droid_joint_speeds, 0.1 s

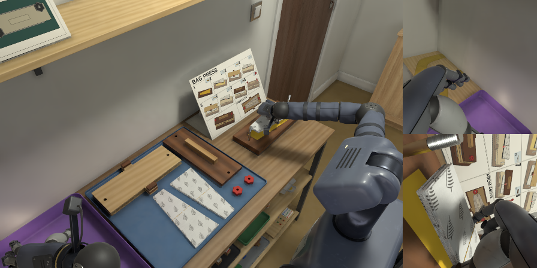R joints 89 78 -103 96 35 -58 31, 548 -579 79, -3 -61 -79, 100 -5 1, 51, tips 15 1 125, 15 90 126, 6 45 63, -10 43 56, -22 42 51. L joints 92 82 -52 111 62 -82 99, 535 447 421, 69 -33 -65, -48 -87 -7, 96, tips 15 12 123, 21 -106 124, 4 -106 125, -13 -107 122, -28 -104 102. Torso joints 623. Camera 66 488 1029, 47 -56 -68, -77 -64 -1

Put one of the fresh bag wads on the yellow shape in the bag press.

[-0.17, -0.07, -0.04, -0.11, -0.14, 0.15, 0.18, 0.62, 0.000, 0.000, 0.000, 0.000, 0.000, 0.000, 0.000, 0.000, 0.000, 0.000, 0.000, 0.000, 0.000, 0.000, 0.000, 0.00, 0.00, 0.00, 0.00, 0.00, 0.00, 0.00, 0.00, 0.000, 0.000, 0.000, 0.000, 0.000, 0.000, 0.000, 0.000, 0.000, 0.000, 0.000, 0.000, 0.000, 0.000, 0.000, 0.000]
